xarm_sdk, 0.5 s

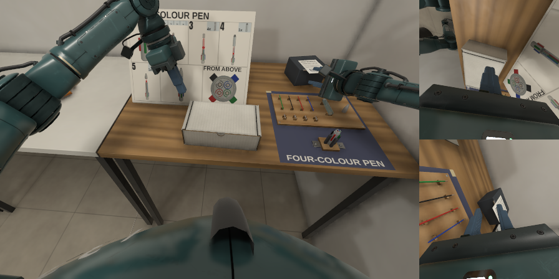R 721 -304 862, 89 24 -38, 42 -13 90, 34. L 558 123 898, -10 -33 -94, 100 -5 -9, 0. Base. Camera 107 6 1201, 66 5 -75, 8 -100 0
right.set_servo_cartesian([721.5, -304.3, 861.9, 112.9, -12.5, 99.9])
right.set_gripper_position(261)
left.set_servo_cartesian([557.7, 123.0, 898.0, -174.8, 19.5, 89.1])
left.set_gripper_position(0)
base.move(0.0, 0.0, 0.0)

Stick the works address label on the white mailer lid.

right.set_servo_cartesian([767.8, -363.4, 856.7, 113.5, 0.3, 101.6])
left.set_servo_cartesian([557.7, 123.1, 897.8, -174.8, 19.5, 89.1])
left.set_gripper_position(24)
base.move(0.2, 0.1, 0.0)
